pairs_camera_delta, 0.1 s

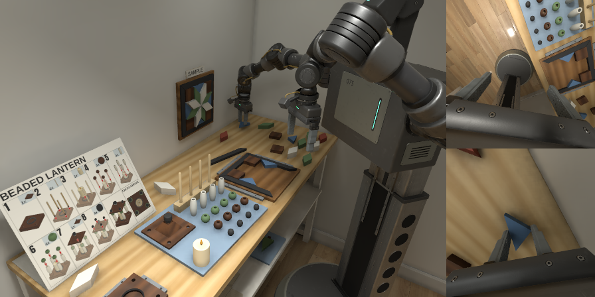R 113 -158 1878, -3 88 47, -57 -40 72, 40. L 242 -31 1020, -3 88 47, -31 -45 84, 110. Base. Camera 779, 3 -88 -47

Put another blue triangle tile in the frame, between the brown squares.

R: position x=+1 y=-13 z=-35 rotation rx=-0.2 ry=+7.1 rz=+3.8 grip=-9 | L: position x=+1 y=+0 z=+0 rotation rx=+0.0 ry=+0.0 rz=+0.0 | base forward=+0 left=+0 turn_left=+0.0
